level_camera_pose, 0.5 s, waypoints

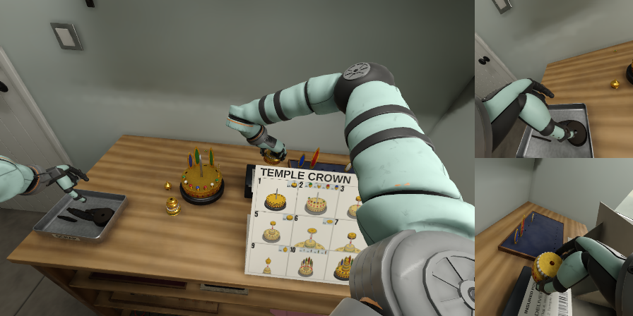R 143 429 538, 12 93 35, 94 0 -34, 35, tips 13 7 105, 13 71 106, 5 38 53. L -398 443 379, 34 93 16, 42 0 -91, 46, tips 13 1 104, 13 -80 105, 5 -37 62. Base. Head -35 35. Camera 593, 3 64 77, 100 -5 0
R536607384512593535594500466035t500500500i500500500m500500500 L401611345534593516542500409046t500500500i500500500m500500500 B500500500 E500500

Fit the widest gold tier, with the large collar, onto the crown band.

R489590381505593537599500486020t500510499i501491500 L400611345534593516542500409047
